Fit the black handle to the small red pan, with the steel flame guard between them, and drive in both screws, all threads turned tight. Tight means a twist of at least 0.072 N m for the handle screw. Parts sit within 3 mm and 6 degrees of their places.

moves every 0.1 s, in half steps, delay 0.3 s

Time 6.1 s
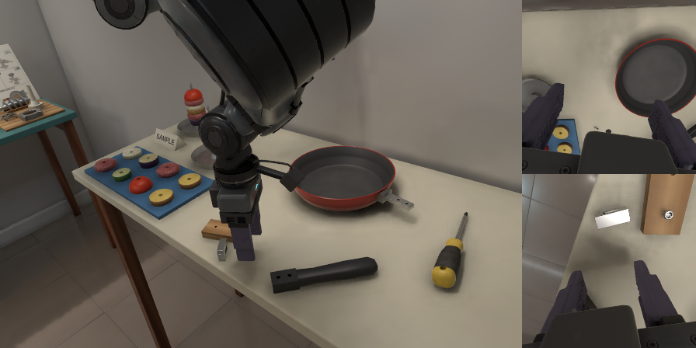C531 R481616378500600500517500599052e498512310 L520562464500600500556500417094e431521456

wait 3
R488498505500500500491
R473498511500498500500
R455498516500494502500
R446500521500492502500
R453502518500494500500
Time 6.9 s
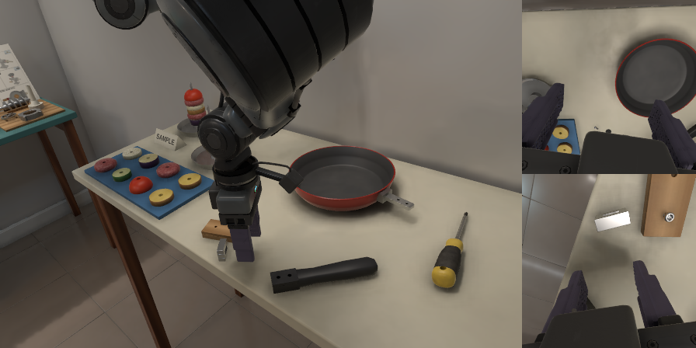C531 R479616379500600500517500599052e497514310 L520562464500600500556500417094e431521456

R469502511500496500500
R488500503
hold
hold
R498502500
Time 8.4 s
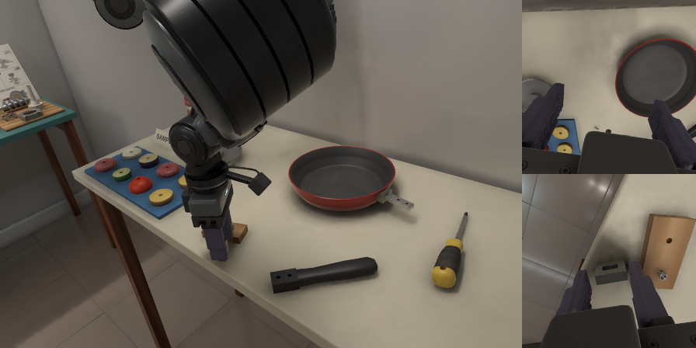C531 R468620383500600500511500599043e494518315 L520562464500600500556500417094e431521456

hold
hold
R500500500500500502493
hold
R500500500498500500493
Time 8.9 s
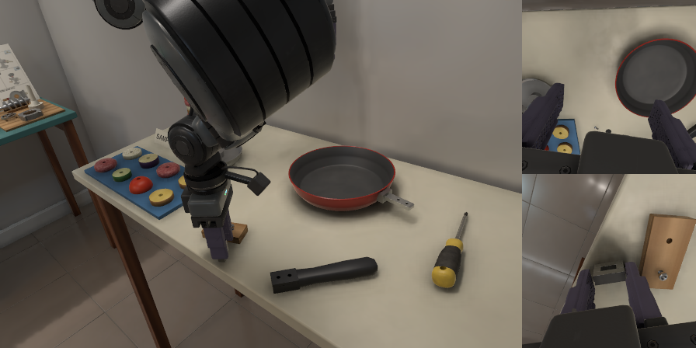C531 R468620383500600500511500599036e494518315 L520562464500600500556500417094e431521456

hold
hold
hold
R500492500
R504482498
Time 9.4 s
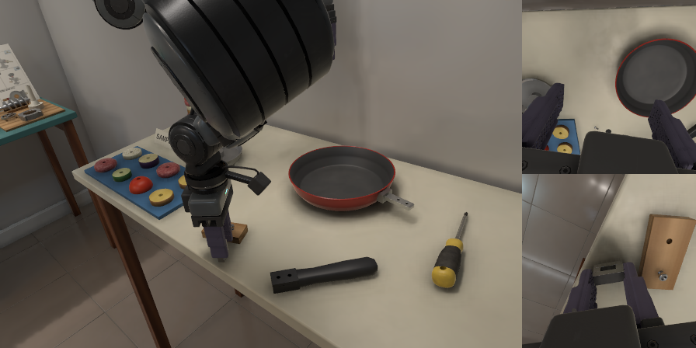C531 R468620383500600500511500599032e494519315 L520562464500600500556500417094e431521456

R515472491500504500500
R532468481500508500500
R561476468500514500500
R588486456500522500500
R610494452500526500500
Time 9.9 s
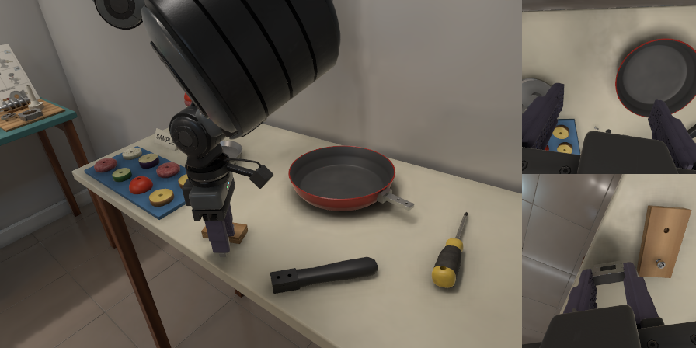C531 R472614381500600500514500599032e495516312 L520562464500600500556500417094e431521456

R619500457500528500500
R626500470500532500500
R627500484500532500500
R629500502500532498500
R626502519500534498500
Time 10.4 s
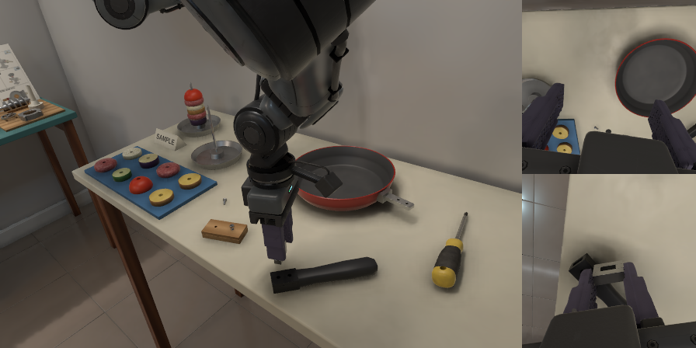C531 R501613370500600500539500592032e502505304 L520562464500600500556500417094e431521456

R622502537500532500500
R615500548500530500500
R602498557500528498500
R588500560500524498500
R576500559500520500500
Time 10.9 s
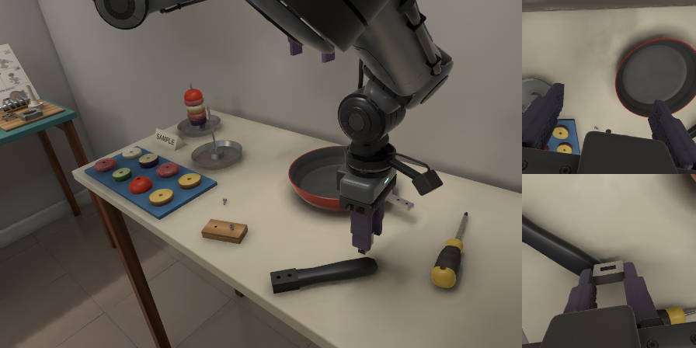C531 R536613376500600500565500576032e508507317 L520562464500600500556500417094e431521456

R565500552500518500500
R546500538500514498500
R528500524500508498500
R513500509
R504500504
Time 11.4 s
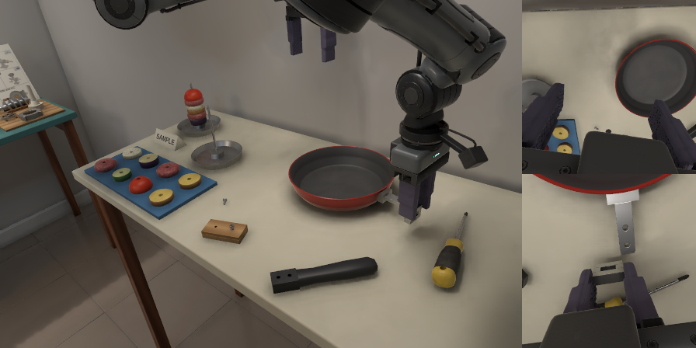C531 R555613390500600501578500563032e514509339 L520562464500600500556500417094e431521456

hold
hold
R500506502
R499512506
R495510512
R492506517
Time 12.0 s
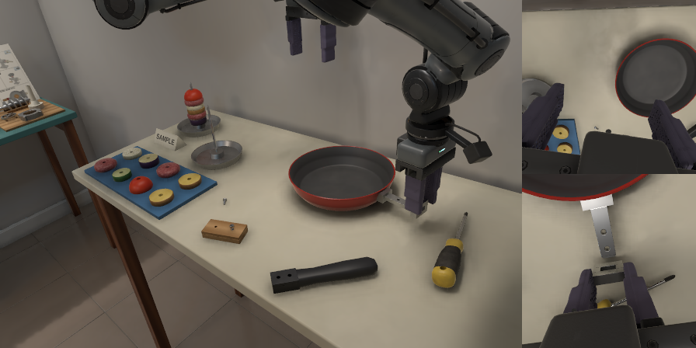C531 R557613392500600501579499562032e514509342 L520562464500600500556500417094e431521456

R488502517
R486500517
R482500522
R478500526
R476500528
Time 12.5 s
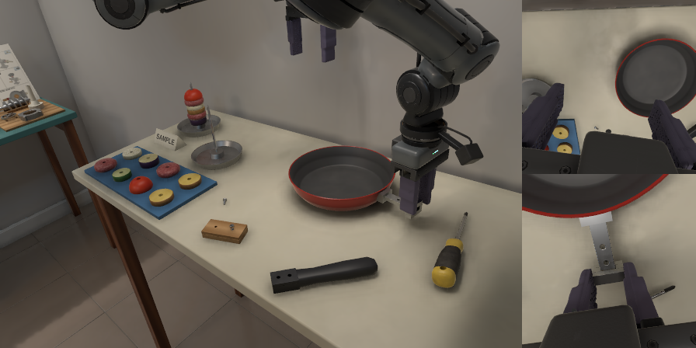C531 R555615396500600501579499562032e513510344 L520562464500600500556500417094e431521456

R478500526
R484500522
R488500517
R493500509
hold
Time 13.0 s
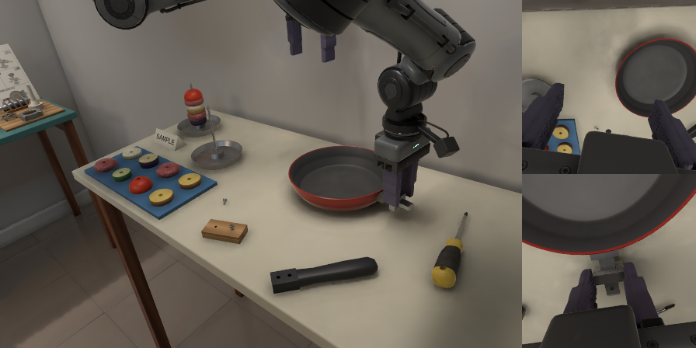C531 R549615403500600500579499562032e512511347 L520562464500600500556500417094e431521456

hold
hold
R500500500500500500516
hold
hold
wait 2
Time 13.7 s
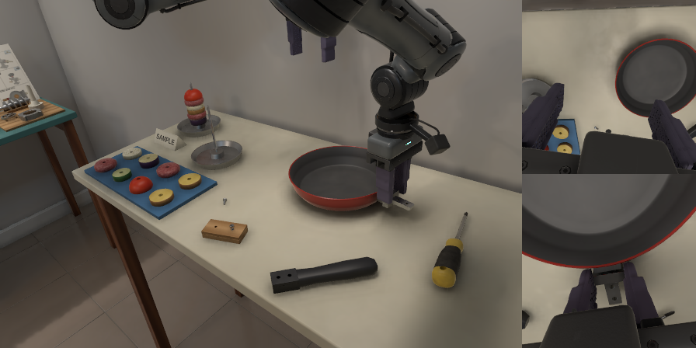C531 R548615404500600501579499562032e512512348 L520562464500600500556500417094e431521456

hold
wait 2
R500492500
R500482500
R498472496500498500500
R489466491498494500500
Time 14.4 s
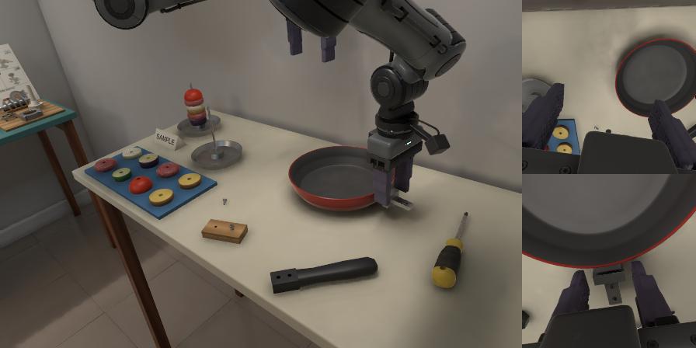C531 R548615404500600500579500562048e512511347 L520562464500600500556500417094e431521456

R474470478498486500500
R457480466500476502500
R435492446500464502500
R418500433500454500500
R407502426500448500500e487482407
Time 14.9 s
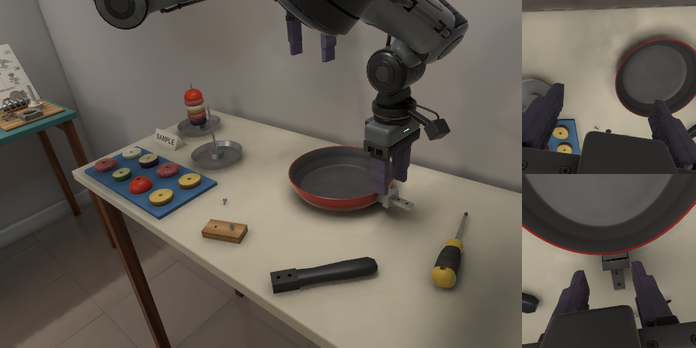C531 R544607401500600500574500568048e512510338 L520562464500600500556500417094e431521456

R405500424500448502500
R407502426500448502500
R409510428500448500500
R416520433500452500500
R424528439500458500500
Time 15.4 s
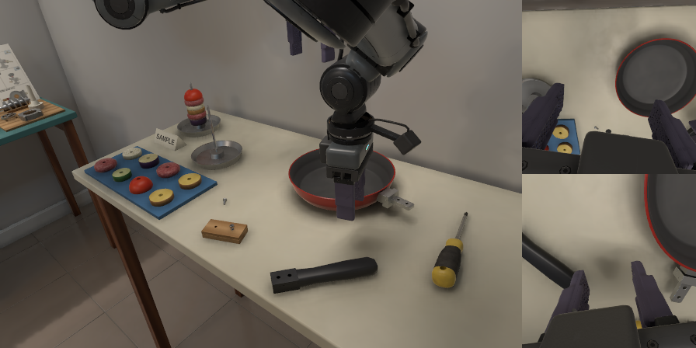C531 R520606382500600500536500593048e508505313 L520562464500600500556500417094e431521456

R437536450500466502500
R450538460500474502500
R468530475502482500500
R480518484500488500500
R491508491500494500500
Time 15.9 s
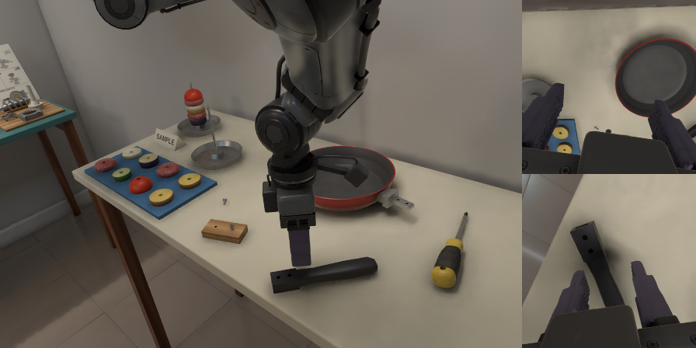C531 R499614366500600500497500600048e503502302 L520562464500600500556500417094e431521456

hold
hold
R502500502
hold
R502506502
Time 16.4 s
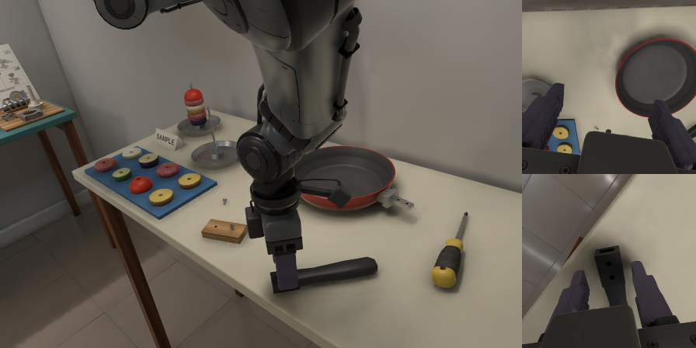C531 R495617363500600500489500599048e502502300 L520562464500600500556500417094e431521456

R502510502500498500500
R500510502
R500510502
R500512500
R500512500
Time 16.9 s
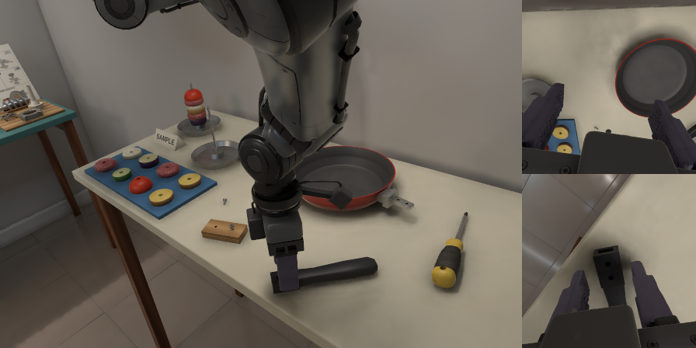C531 R496619363500600500488500599048e501503301 L520562464500600500556500417094e431521456

R500512500
R500510500
R500510500
R500510500
R500508500
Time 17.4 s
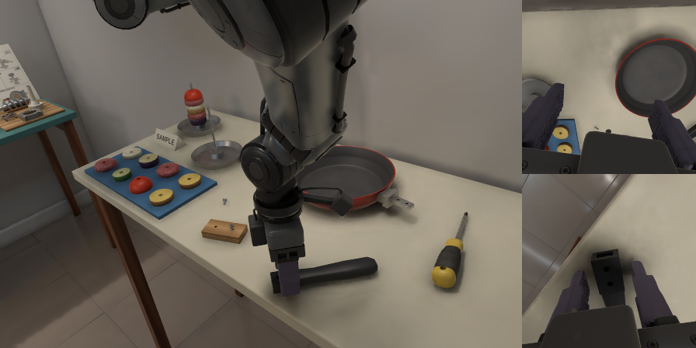C531 R496622363500600500488500599048e501505302 L520562464500600500556500417094e431521456

hold
hold
R500500500500500500460
R500500500500500500460
R500500500500500500460
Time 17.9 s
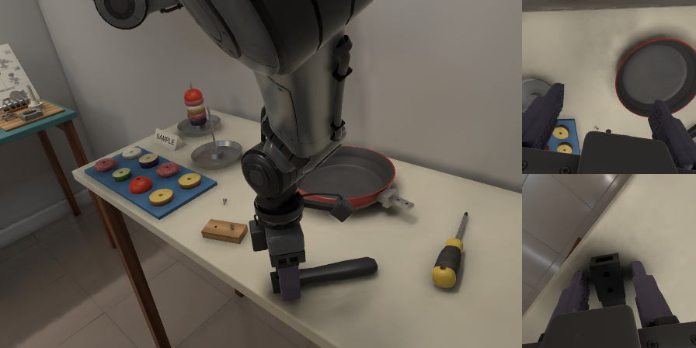C531 R496624363500600500488500599048e501506303 L520562464500600500556500417094e431521456

hold
R500500500500500500464
hold
hold
hold
R502492500
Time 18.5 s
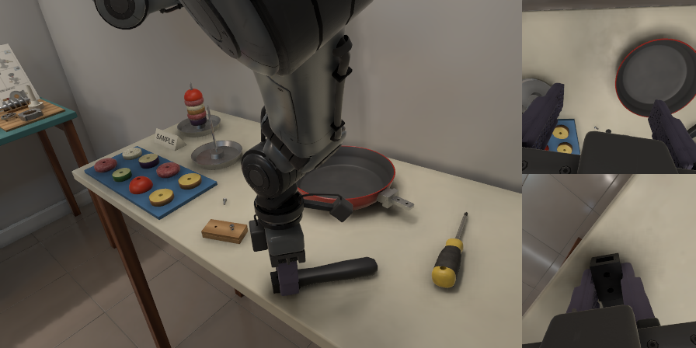C531 R496624363500600500488500599028e501506303 L520562464500600500556500417094e431521456

R506480501500502500500
R523466508500510498500
R544456518500520500500
R569454530500532500500
R592458538500540500500
R604472543500546500500
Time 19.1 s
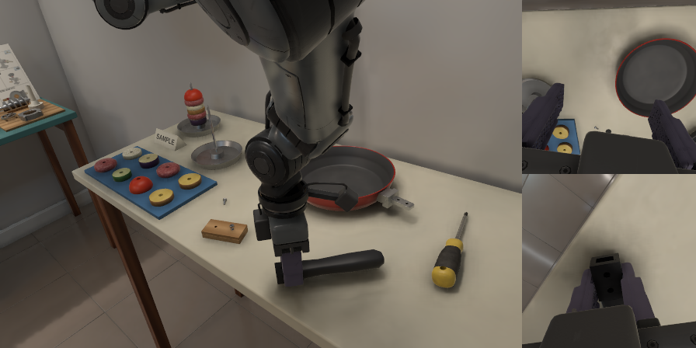C531 R501617365500600500496500600028e503503302 L519562464500600500556500417094e431521456

R611484544498550500500
R613494546498552500500
R615500546500552498500
R611506544500548498500
R604512543500546498500
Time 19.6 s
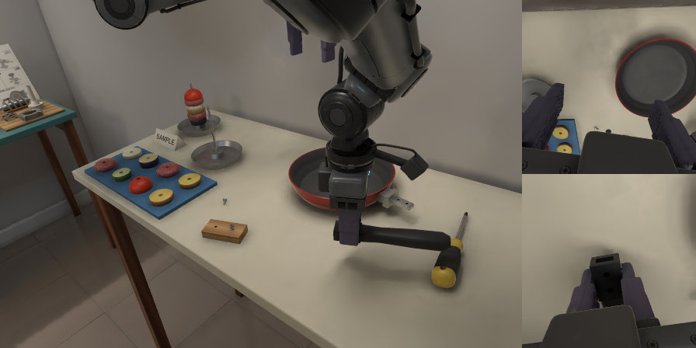C531 R529610376499600500540500592028e509505314 L520562464500600500556500417094e431521456

R592516538500542498500
R579518531500536498500
R554514519500524498500
R533508511500514498500
R516506503498508500500
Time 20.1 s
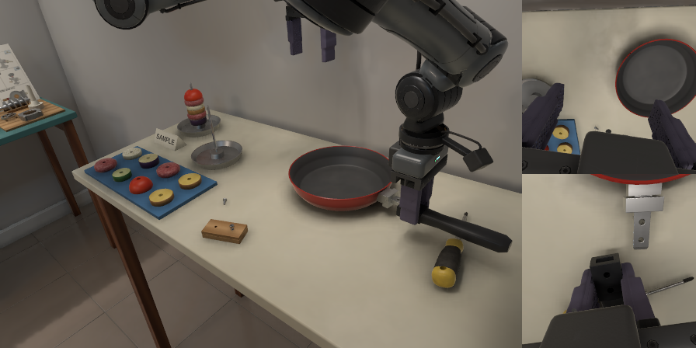C531 R556614387499600500574500567028e514508337 L520562464500600500556500417094e431521456

hold
hold
hold
hold
hold
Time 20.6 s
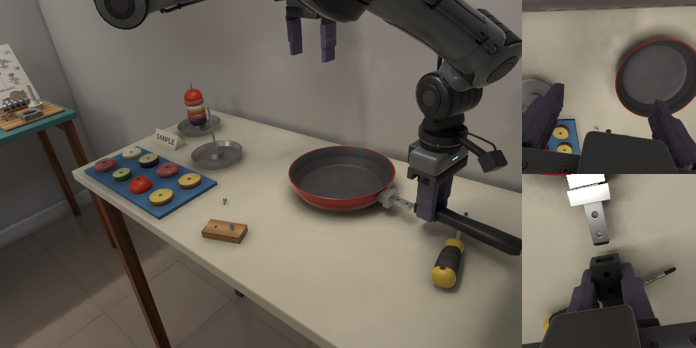C531 R561615389499600500579501562028e515508344 L520562464500600500556500417094e431521456

R498506502
R497514506500498498500
R493514511
R489510513
R488506517
R484502520
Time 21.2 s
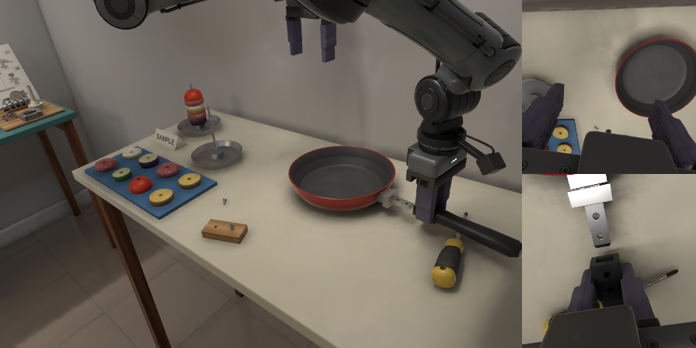C531 R560617389500600500578500562028e514509345 L520562464500600500556500417094e431521456

R482500522
R480500524
R480498526
R482498524
R487500515
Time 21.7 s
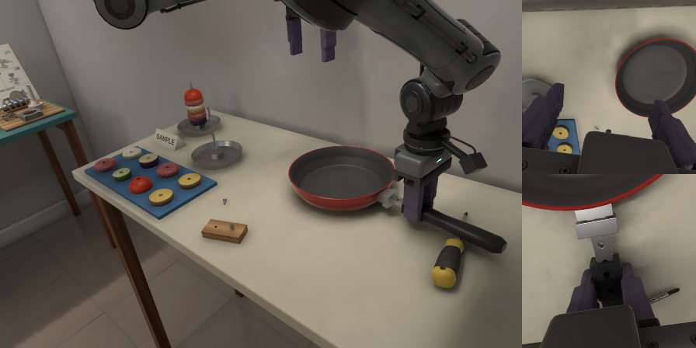C531 R556618394500600500578500562028e513511347 L520562464500600500556500417094e431521456

R493500509
hold
R498500502
hold
hold
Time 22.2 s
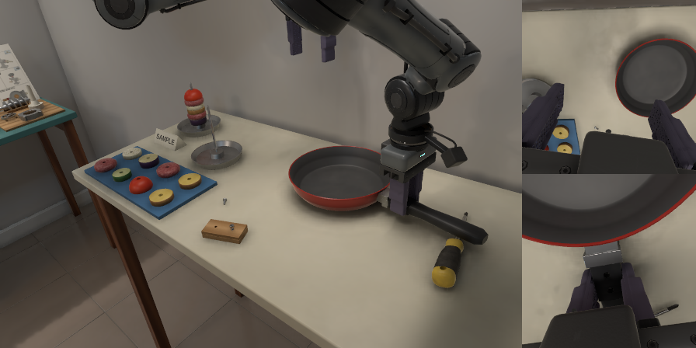C531 R552618399500600500578500562028e512511348 L520562464500600500556500417094e431521456

hold
R496500504500500500515
hold
R495500507
hold
R496500504
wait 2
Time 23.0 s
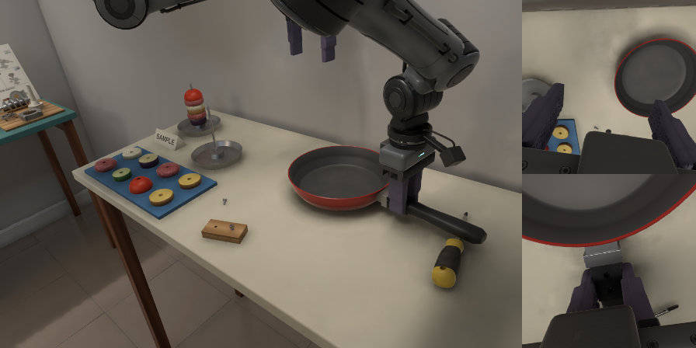C531 R552618400500600500578500562040e512512348 L520562464500600500556500417094e431521456

hold
R500492500
R500482500
R500468498
R494458499500500500482
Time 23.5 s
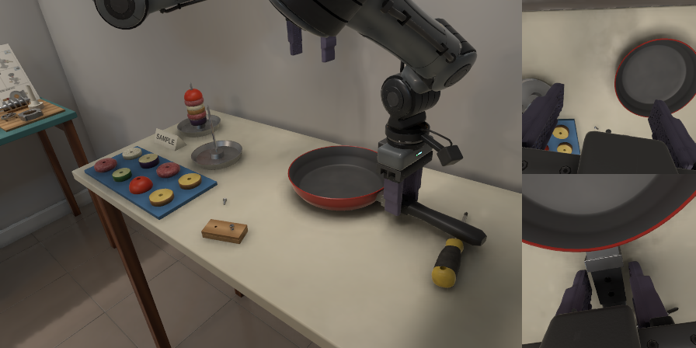C531 R551618400500600500578500562043e512511348 L520562464500600500556500417094e431521456

R476458500
R452468498
R423484495
R399498495500500502500
R385502495
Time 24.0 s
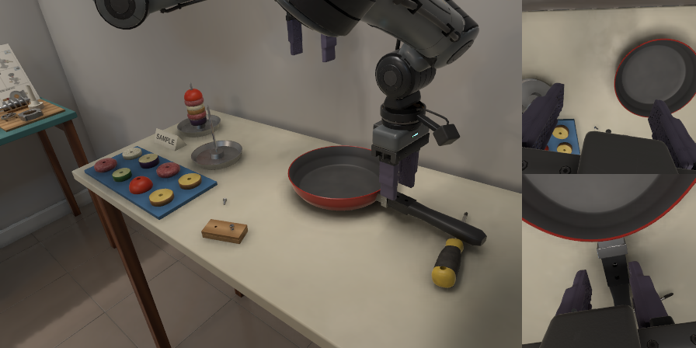C531 R546608400501600500578500562043e512511339 L520562464500600500556500417094e431521456

R381502495
R379502493
R379502493
R381504493e470518479
R383508495
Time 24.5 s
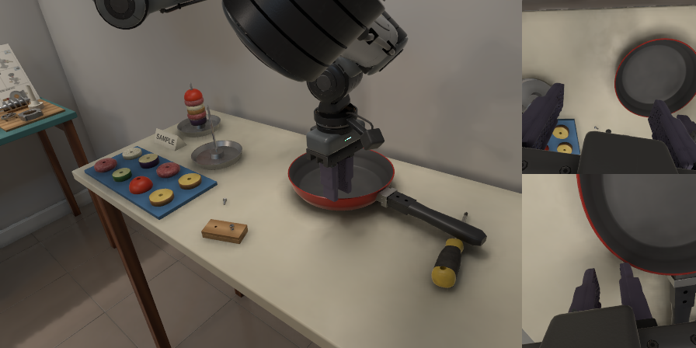C531 R515607399500600500578500562025e503517328 L520562464500600500556500417094e431521456

R391516496
R399524495
R413530496
R431530496
R453522496
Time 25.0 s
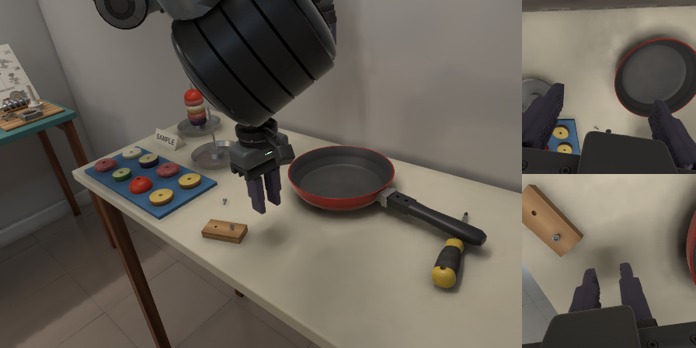C531 R484611397500600500578500562025e494523324 L520562464500600500556500417094e431521456

R472514499
R486508499
hold
hold
hold
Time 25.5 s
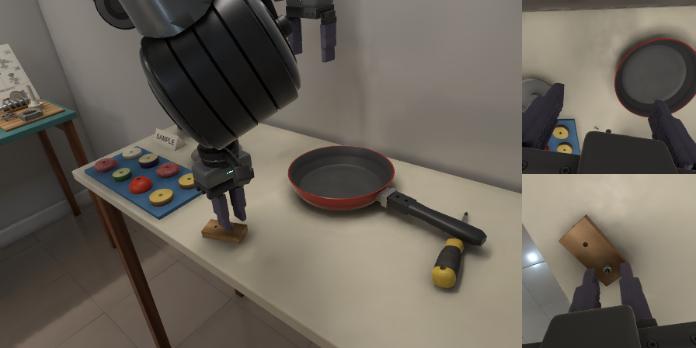C531 R472616397500600500578500562025e489525324 L520562464500600500556500417094e431521456

R500502500
R500506502
R500510502
R500512502
R500510500
hold
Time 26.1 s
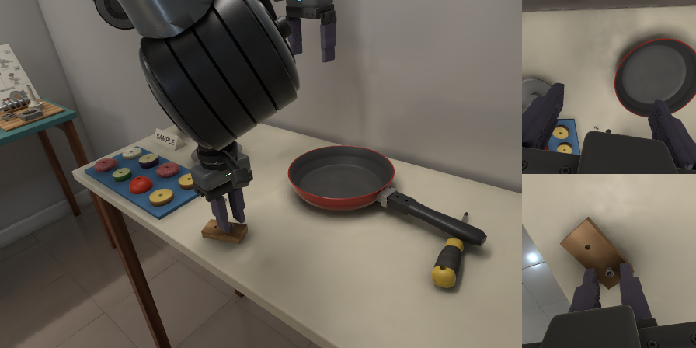C531 R472618397500600500578500562025e489525324 L520562464500600500556500417094e431521456

hold
R500500498500500500495
hold
hold
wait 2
R500500500500500500495
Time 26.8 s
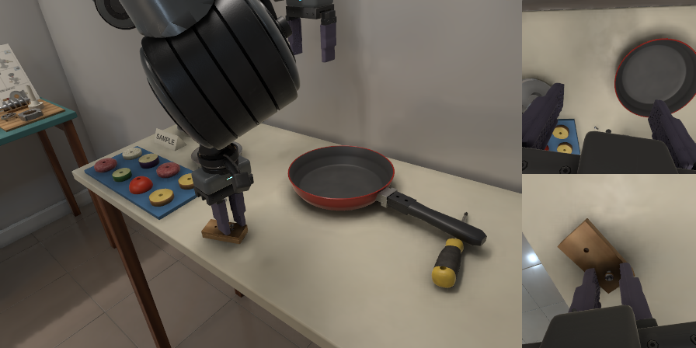C531 R472619397500600500578500562025e489525324 L520562464500600500556500417094e431521456

hold
R500500500500500500495
hold
R500500500500500500497
hold
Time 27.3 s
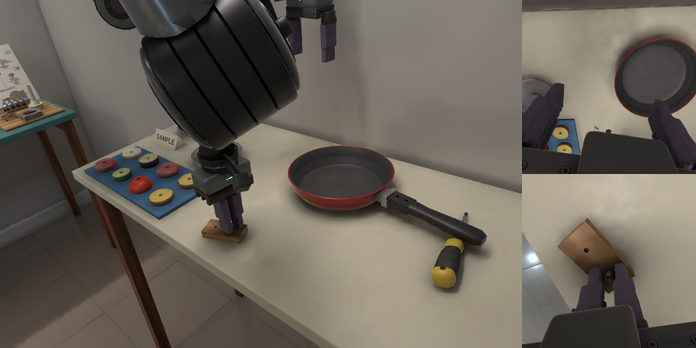C531 R472619397500600500578500562009e489525324 L520562464500600500556500417094e431521456

hold
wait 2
R500492500
R502482500
R508468501
R520460502
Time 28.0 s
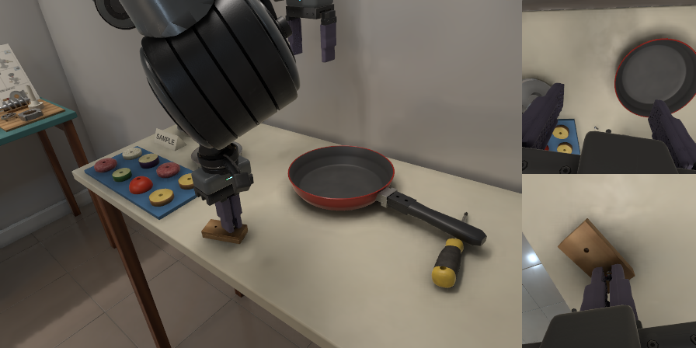C531 R472618397500600500578500562008e489525324 L520562464500600500556500417094e431521456

R547464504
R575474505
R601486509
R617496509
R625500509
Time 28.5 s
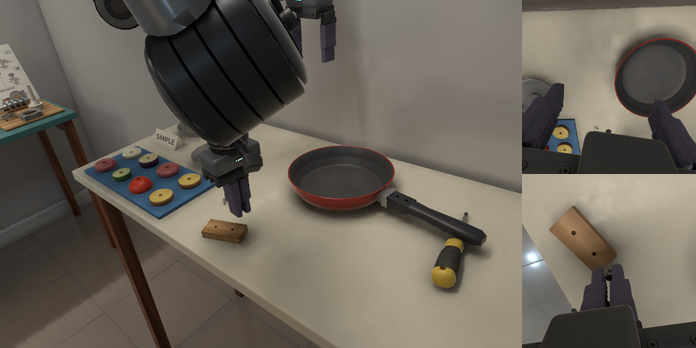C531 R482609397500600500578500562008e492523324 L520562464500600500556500417094e431521456

R627500508
R625500511
R624500511
R619500509
R615500507
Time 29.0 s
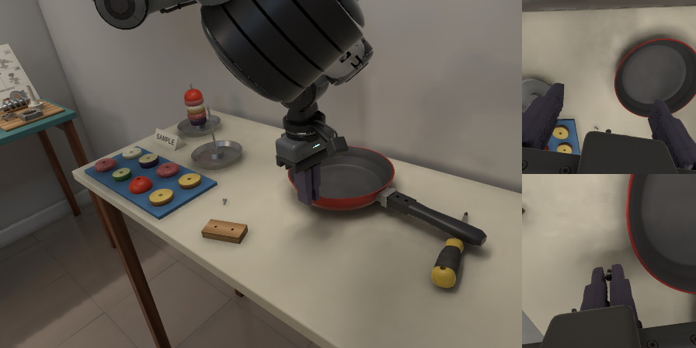C531 R516609400499600500578501562008e503517330 L520562464500600500556500417094e431521456

R601500509
R585500508
R561500504
R538498502
R516500501
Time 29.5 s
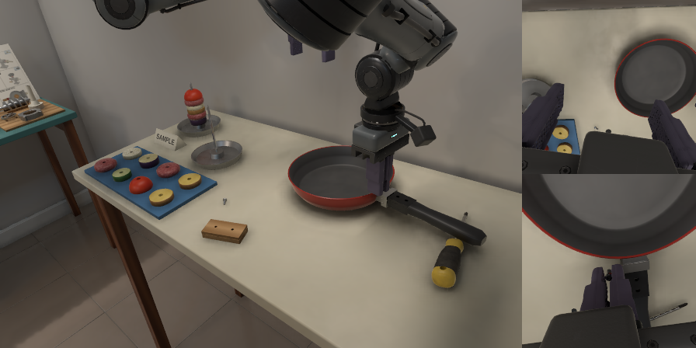C531 R545609402499600500578501562008e512511342 L520562464500600500556500417094e431521456

hold
hold
R500500500
hold
R500502500
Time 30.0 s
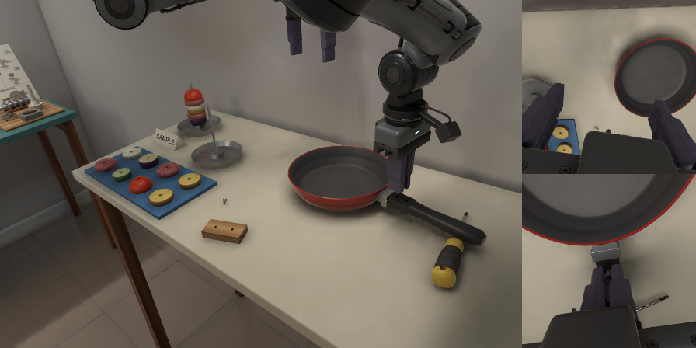C531 R550609402500600500578500562008e513510345 L520562464500600500556500417094e431521456

R500504500
R500506500
R500508500
R500510498
R500510498
R500510500
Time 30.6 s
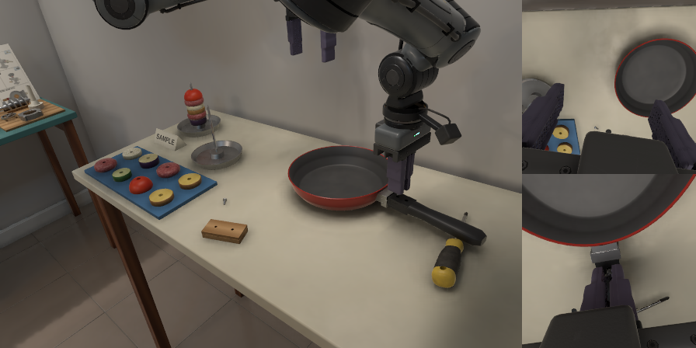C531 R550610402500600500578500562008e513510345 L520562464500600500556500417094e431521456

R500508500
R500506500
hold
R500502500
hold
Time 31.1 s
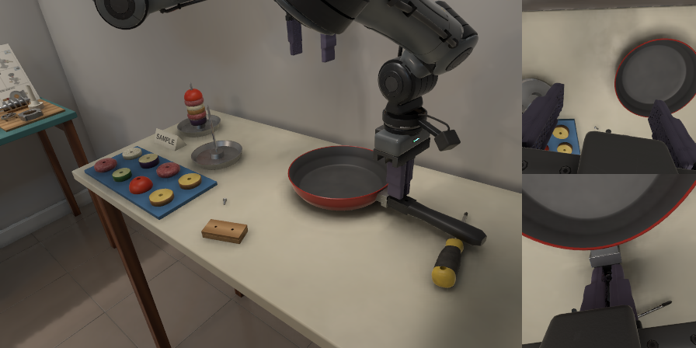C531 R550613402500600500578500562008e513511346 L520562464500600500556500417094e431521456

hold
hold
R500498500500500500517
hold
hold
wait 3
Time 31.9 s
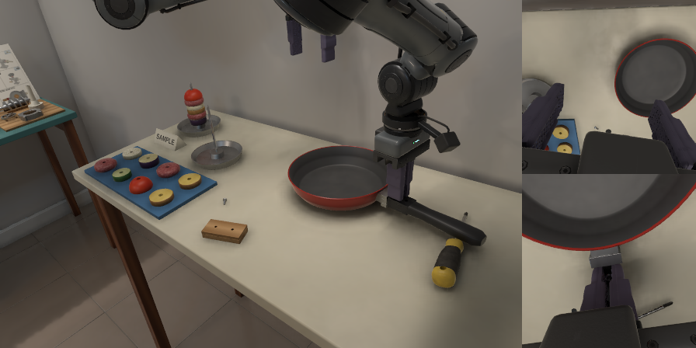C531 R550613402500600500578500562012e513511346 L520562464500600500556500417094e431521456

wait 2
R498494502
R492486503500502500500
R473484509500508500500
R445486515500514500500
R414494528500524500500
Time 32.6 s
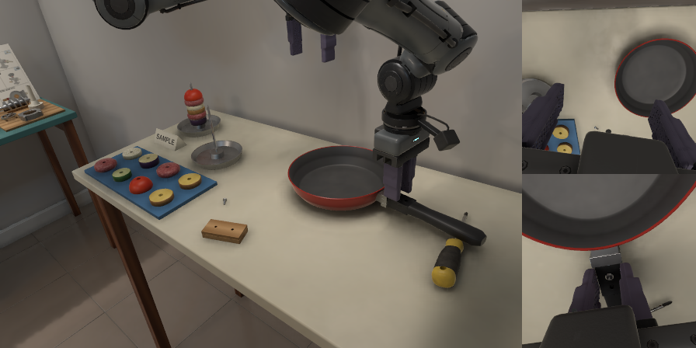C531 R550611402500600500579500562025e513511345 L520562464500600500556500417094e431521456

R391500534500530500500
R377502539500534500500
R373500540500536500500
R373500542500536500500
R373502542500536500500
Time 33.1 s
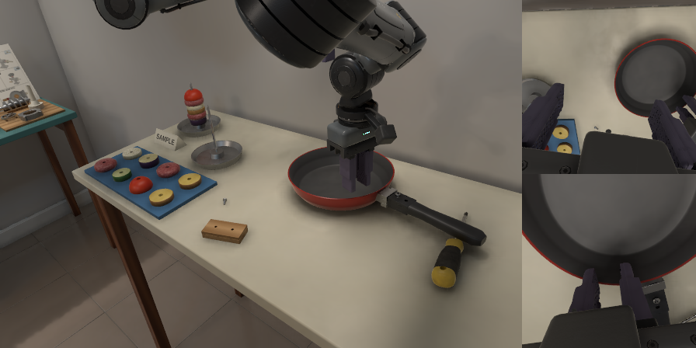C531 R525610410500600500591500542025e504518341 L520562464500600500556500417094e431521456

R373504540500534500500
R377508537500534502500
R387518537500532502500
R397526534500530500500
R410532528500526500500
